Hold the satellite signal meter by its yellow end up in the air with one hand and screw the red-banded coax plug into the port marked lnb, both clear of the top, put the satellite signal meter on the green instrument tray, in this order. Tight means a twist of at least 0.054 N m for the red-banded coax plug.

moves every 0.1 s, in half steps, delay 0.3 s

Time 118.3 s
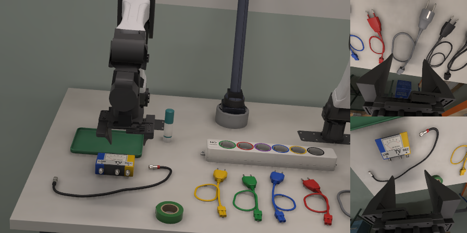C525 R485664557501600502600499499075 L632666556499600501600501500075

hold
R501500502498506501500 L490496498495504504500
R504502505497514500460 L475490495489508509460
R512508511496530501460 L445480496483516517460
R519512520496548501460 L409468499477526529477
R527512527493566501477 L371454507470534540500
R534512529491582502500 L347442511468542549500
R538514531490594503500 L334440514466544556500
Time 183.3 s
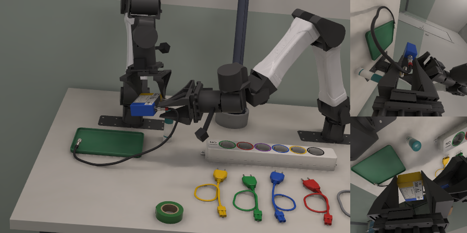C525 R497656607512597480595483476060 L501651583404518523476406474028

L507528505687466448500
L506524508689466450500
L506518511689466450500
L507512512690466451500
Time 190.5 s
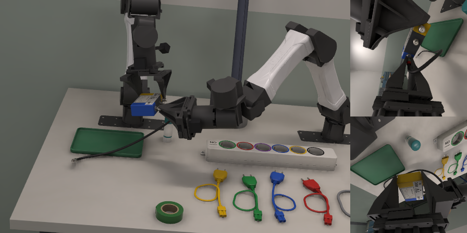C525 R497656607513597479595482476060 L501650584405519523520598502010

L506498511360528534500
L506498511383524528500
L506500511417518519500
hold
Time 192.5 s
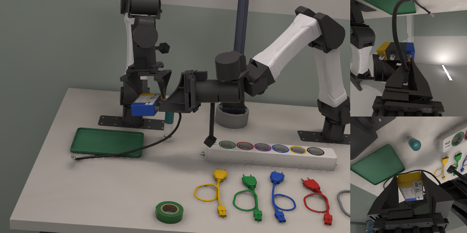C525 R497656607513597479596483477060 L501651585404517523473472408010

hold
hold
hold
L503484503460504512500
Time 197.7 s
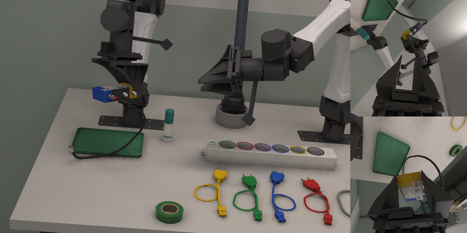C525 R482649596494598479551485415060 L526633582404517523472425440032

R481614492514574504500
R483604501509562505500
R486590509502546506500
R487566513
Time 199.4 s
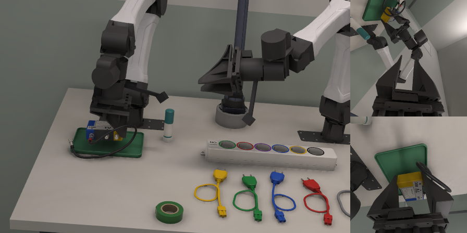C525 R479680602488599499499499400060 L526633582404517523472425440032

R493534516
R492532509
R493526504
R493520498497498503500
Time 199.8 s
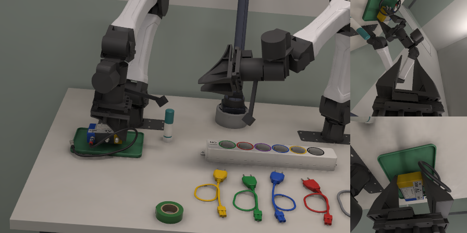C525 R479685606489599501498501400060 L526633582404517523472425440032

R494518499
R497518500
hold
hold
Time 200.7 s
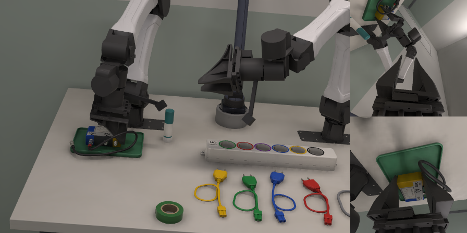C525 R478687607487599500499500400060 L526632582404517523472425440032

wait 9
R500500500500500500516
hold
hold
hold
R500498500
R503486495497500500500
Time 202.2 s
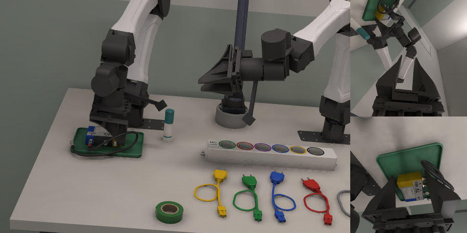C525 R478687607487599500499500400075 L526632582404517523472425440032

R507470489496500501500
R510450487494502502500
R510426487
R508404494
R505388506
R505384516
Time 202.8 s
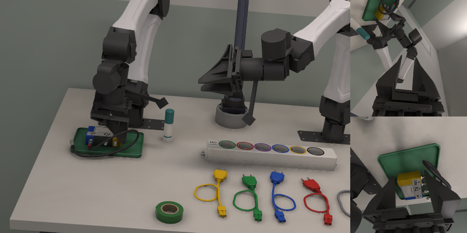C525 R479682605487599497500497400075 L526632582404517523472425440032

R508394522509502498500
R507420525
R507448528
hold
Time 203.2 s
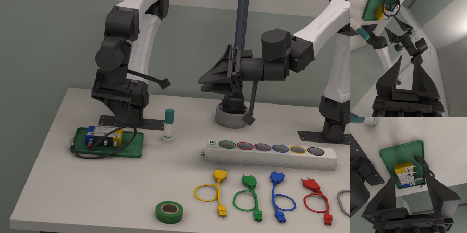C525 R479666602486599493499493400075 L526632582404517523472425440032

R505488519
hold
hold
hold
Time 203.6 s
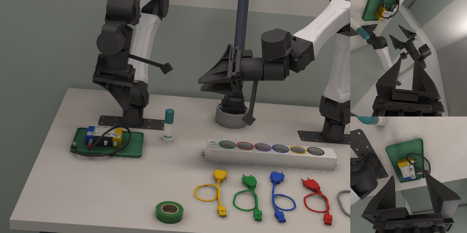C525 R480660605487599497499497400075 L526632582404517523472425440032

hold
hold
hold
hold
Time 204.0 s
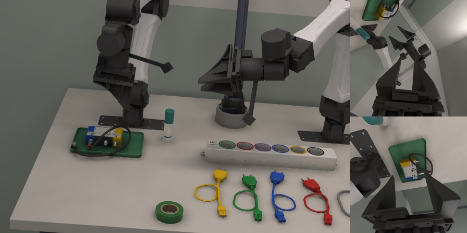C525 R480660606487599498499498400075 L526632582404517523472425440032

hold
hold
hold
hold
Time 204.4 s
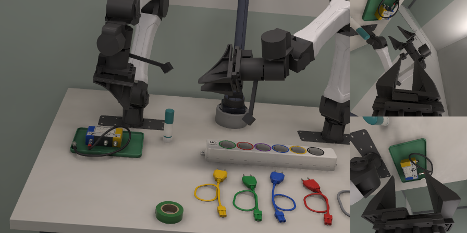C525 R480660606487599498499498400075 L526632582404517523472425440032

hold
hold
hold
hold
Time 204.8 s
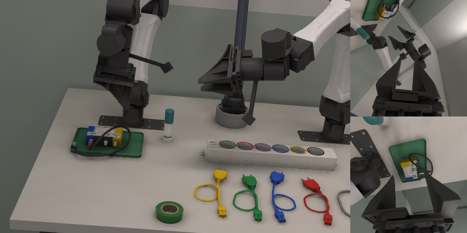C525 R480660606487599498499498400075 L526632582404517523473425440032

done
